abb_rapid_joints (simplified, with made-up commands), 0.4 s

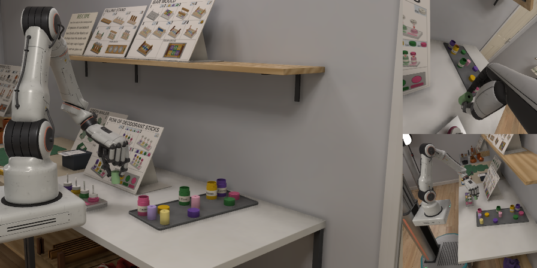R joints -52 17 123 -67 70 114, 442 242 132, 4 -4 -100, 64 -77 6, 15, tips 21 41 177, 22 89 178, 9 64 89, -15 61 79, -31 60 72. Torso joints 517. Base. Camera -337 -1416 626, 57 80 -19, 82 -58 1
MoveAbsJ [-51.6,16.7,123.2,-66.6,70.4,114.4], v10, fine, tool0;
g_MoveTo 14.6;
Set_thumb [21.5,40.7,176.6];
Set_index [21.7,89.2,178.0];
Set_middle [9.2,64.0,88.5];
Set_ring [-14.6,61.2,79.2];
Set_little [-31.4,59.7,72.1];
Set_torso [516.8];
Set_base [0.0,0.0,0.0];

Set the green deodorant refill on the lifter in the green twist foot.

MoveAbsJ [-62.5,19.0,117.7,-62.0,78.8,114.2], v300, fine, tool0;
g_MoveTo 0.0;
Set_thumb [22.3,49.5,174.6];
Set_index [23.5,80.9,176.0];
Set_middle [8.9,63.7,88.8];
Set_ring [-14.5,61.0,79.3];
Set_little [-30.8,59.6,72.1];
Set_base [-0.1,0.0,0.0];
